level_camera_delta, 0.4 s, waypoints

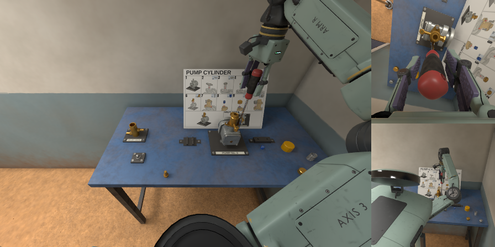R 228 232 429, -1 100 1, -29 -1 96, 47. Base. Camera 533, 0 69 73, 100 0 0

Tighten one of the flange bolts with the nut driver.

R500501500500402499500 B500500500
